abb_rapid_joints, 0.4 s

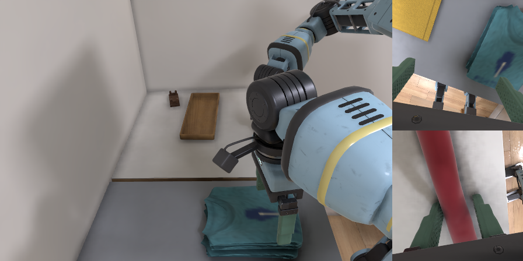R joints 47 79 -57 117 -112 70 -40, 336 -415 14, 0 1 -100, -98 19 0, 41. L joints 108 26 -84 96 -90 95 -109, 484 92 229, 0 0 -100, 0 -100 0, 110. Torso joints 468. Base. Camera 621 465 656, -5 -83 -56, -99 11 -8
T_ROB_R: MoveAbsJ [46.5,78.9,-56.7,117.0,-112.1,70.1,-40.4], vmax, fine, tool0;
T_ROB_R: g_MoveTo 40.8;
T_ROB_L: MoveAbsJ [108.0,25.8,-84.3,96.4,-89.9,95.5,-109.5], vmax, fine, tool0;
T_ROB_L: g_MoveTo 110.0;
Set_torso [467.9];
Set_base [0.0,0.0,0.0];

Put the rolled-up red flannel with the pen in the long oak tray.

T_ROB_R: MoveAbsJ [46.6,79.0,-56.6,117.1,-112.0,70.2,-40.4], vmax, fine, tool0;
T_ROB_R: g_MoveTo 30.8;
Set_base [0.0,-0.1,0.0];
